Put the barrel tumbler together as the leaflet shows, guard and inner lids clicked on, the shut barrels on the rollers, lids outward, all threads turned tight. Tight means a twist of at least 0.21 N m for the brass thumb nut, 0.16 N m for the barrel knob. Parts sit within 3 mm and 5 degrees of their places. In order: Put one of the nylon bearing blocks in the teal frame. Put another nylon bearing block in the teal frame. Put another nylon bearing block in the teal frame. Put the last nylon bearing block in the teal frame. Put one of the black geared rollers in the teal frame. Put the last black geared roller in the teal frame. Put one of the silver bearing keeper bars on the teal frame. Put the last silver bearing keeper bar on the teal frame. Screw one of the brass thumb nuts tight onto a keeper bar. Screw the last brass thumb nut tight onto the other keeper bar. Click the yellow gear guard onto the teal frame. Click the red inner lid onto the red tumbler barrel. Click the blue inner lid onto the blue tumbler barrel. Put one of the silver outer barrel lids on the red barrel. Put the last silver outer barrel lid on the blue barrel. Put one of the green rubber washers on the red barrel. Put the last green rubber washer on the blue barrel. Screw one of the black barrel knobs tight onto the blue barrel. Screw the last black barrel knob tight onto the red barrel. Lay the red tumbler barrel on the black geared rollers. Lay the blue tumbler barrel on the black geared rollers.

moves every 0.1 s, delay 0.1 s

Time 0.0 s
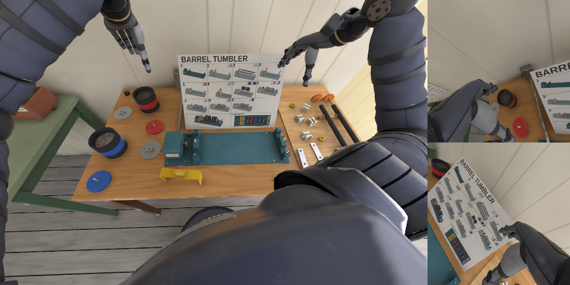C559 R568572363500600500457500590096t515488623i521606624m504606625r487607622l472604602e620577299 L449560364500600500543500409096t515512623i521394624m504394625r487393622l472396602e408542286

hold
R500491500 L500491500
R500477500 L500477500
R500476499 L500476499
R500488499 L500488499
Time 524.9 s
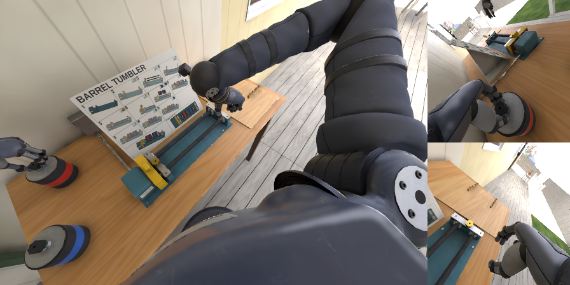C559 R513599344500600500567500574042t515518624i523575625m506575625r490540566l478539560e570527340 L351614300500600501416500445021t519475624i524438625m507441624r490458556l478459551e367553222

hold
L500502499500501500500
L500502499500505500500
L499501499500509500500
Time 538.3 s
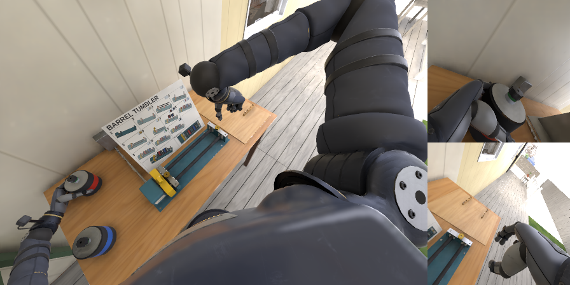C559 R513598344500600500567500574042t515518624i523575625m506575625r490540566l478539560e570526340 L351665300560526576579500438096t514518621i521390623m504394625r488393621l472396602e397614211

Lm500504500r499505500
Lm500504500r499505500
Lm500505500r500506500
Lr500506500
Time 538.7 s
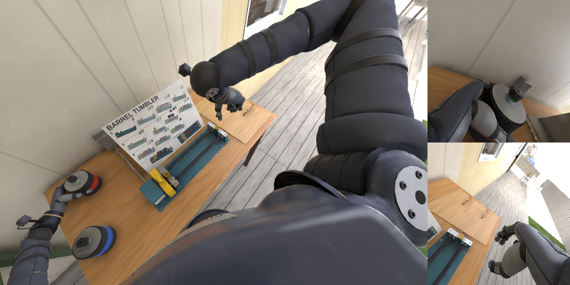C559 R513598344500600500567500574042t515518624i523575625m506575625r490540566l478539560e570526340 L351665300560526576579500438096t515517621i521391623m504400625r487400621l472398604e397614211

Lt500493502i500506502m500501500r500502501l500503502
Lt500480505i500512504m500503501
Lt500468505i499517505m500507501r500504501
Lt500467503i499518504m500511500r500506501
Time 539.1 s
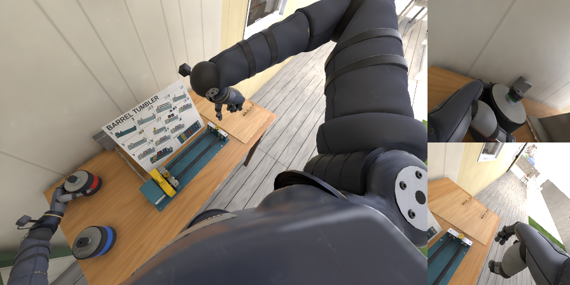C559 R513598344500600500567500574042t515518624i523575625m506575625r490540566l478539560e570526340 L351665300560526576579500438096t515512623i521393624m504401626r487400622l472401605e397614211

Lt501468504i499524505m500516499r501507501l501502501
Lt501465504i499524504l501505502
Li499522503
Li499520503
hold
L501499501t501462504i500516503r500507501
L501490501
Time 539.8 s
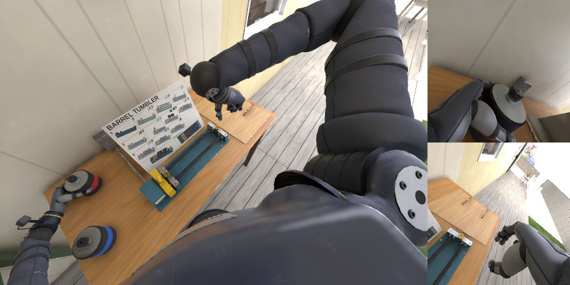C559 R513598344500600500567500574042t515518624i523575625m506575625r490540566l478539560e570526340 L351665300560526576579501438096t515512623i520399625m504401626r487400622l472404607e397614211

L502478500499501500500
L509465494498507502500
L520458487495515505500
L530463489492522507500
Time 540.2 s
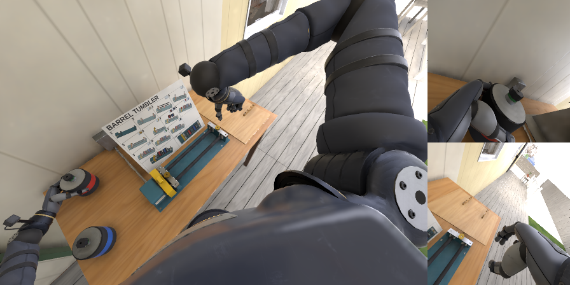C559 R513599344500600499567500574042t515518624i523575625m506575625r490540566l478539560e571526339 L355656297565529570574500432096t514511623i520398625m503401626r487400622l472404606e397612202

L535470496492528509500
L536478502492530511500e476474503
L536481505492531512500e478477511
L536484506494531513500e482482517
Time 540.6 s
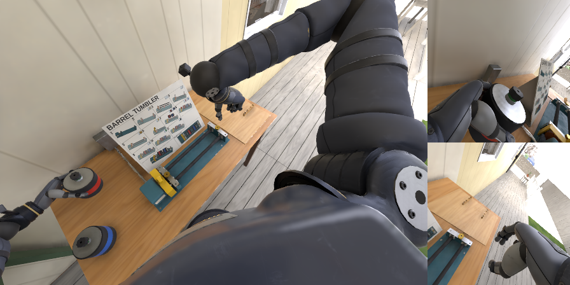C559 R513599344500600500567500574042t515518624i523575625m506575625r490540566l478539560e570526340 L371646295581547535541498409096t514511623i520398625m503401626r487400622l472404606e388601196

L536485507495530513500t503463504i501517503m501517499l500503501e485487521
L536487508497530514500e489491524
L536488509499530515500e492494526
L537489510500530515500e495497528
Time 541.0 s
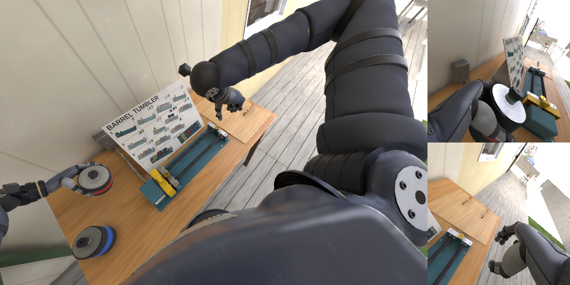C559 R513598344500600500567500574042t515518624i523575625m506575625r490540566l478539560e570526340 L387643296576565494496495400096t515511623i520398625m503401626r487400622l472404607e381596204

L538490510501530514500e497499530
L539491510503530514500e500500530
L539492510505530514500e502501530
L539493509506530513500t500464504i501516503e503502531
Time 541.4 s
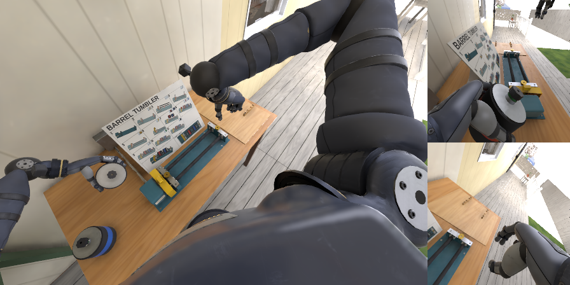C559 R513599344500600500567500574042t515518624i523575625m506575625r490540566l478539560e570527340 L402641299551579466454492412096t516511623i520398625m503401626r487400622l472404607e380595216

L539494509507530512500e505502531
L539494510509530511500e507503530
L539495510510530510500e509503529
L539496509511529509500e510503528
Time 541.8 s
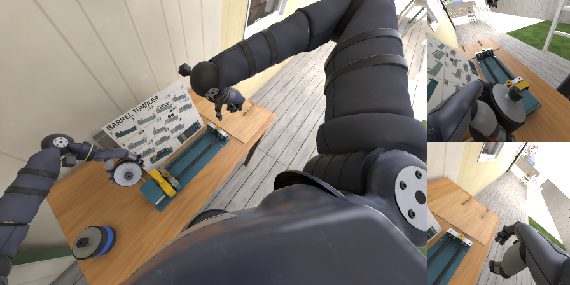C559 R513599344500600500567500574042t515518624i523575625m506575625r490540566l478539560e570526340 L418640303517590460420489441096t516511623i520398625m504401626r487400622l472404607e383596230

L539496508512529508500
L538497508513530507500
L537498509513530506500
L536499509514529504500t498464504i502516503
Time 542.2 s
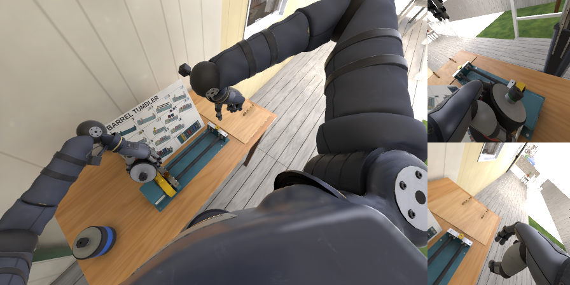C559 R513599344500600500567500574042t515518624i523575625m506575625r490540566l478539560e570526340 L433640307491597476403486479096t516511623i520398625m504401626r487400622l472404607e388598242

L536500510514529502500
L535502510514530501500
L534502511514530500500
L533504513514530498500
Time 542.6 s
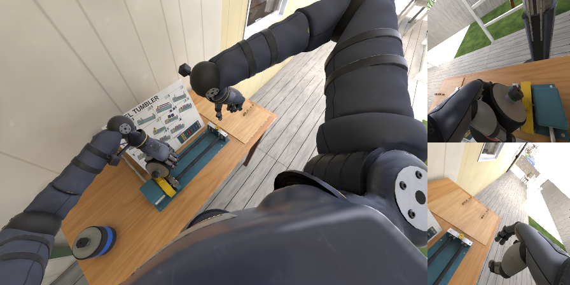C559 R513599344500600500567500574042t515518624i523575625m506575625r490540566l478539560e570526340 L448642313483598502404482521096t516511623i521398625m504401626r487400622l472404607e395600252

L532506515514529496500
L529511519513528494500t497465504
L524515524512526494500
L515513519508518496500
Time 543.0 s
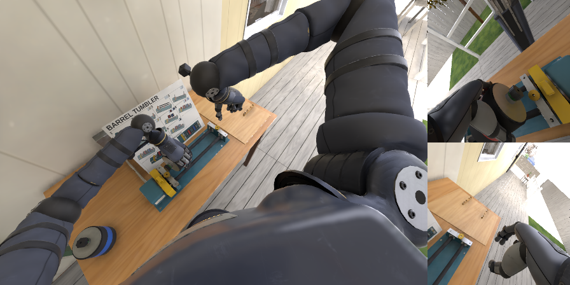C559 R513599344500600500567500574042t515518624i523575625m506575625r490540566l478539560e570526340 L462647322495596527420480557096t516511623i521398625m504401626r487400622l472404607e403601260

L507507511504508498500
L501501504502503499500
L500498500
hold
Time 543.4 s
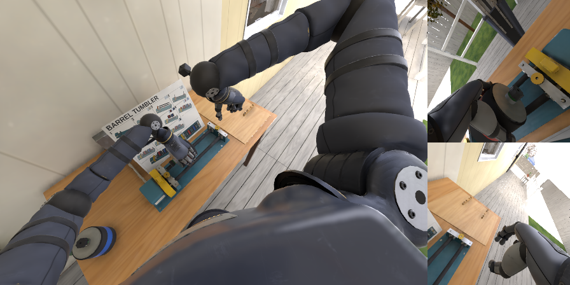C559 R513599344500600499567500574042t515518624i523575625m506575625r490540566l478539560e570526339 L465651327502595532427479565096t516512623i521398625m504401626r487400622l472404607e407602264

hold
hold
Lt496466504i501515503l500503502
L500497499501500499500
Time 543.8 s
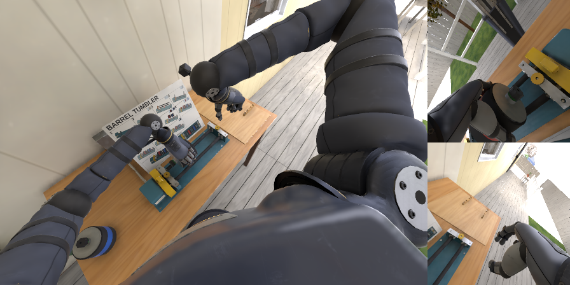C559 R513599344500600500567500574042t515518624i523575625m506575625r490540566l478539560e570526340 L465651327502595532427479565096t516512623i521398625m504401626r487400622l472404607e407602264

hold
L500497499
Ll501502501
hold
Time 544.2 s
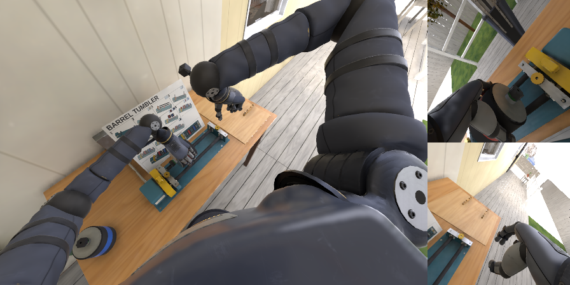C559 R513599344500600500567500574042t515518624i523575625m506575625r490540566l478539560e570526340 L465651327502594533427479565096t516512623i521398625m504401626r487400622l472405607e407602264

hold
Lm500518500l500504502
L500496498
hold
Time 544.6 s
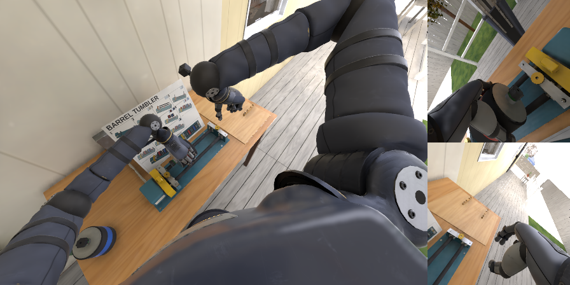C559 R513599344500600500567500574042t515518624i523575625m506575625r490540566l478539560e570526340 L465651327502594533427479565096t516512623i521398625m505401626r487400622l472405607e407602264

hold
hold
L502494497501500499500
L502493495502500499500
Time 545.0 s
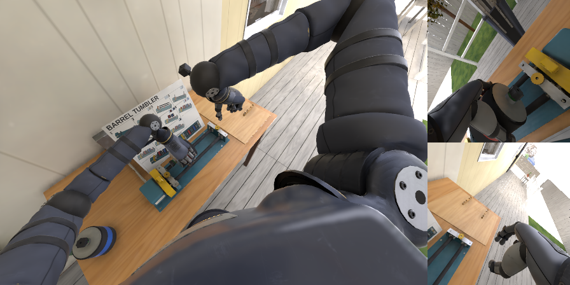C559 R513599344500600500567500574042t515518624i523575625m506575625r490540566l478539560e570526340 L465651327502594533427479565096t516512623i521398625m505401626r488400622l472405607e407602264

L501500496
L500508498
L501510499500500499500
L501509499t495467504i501514503m499518499l501503501
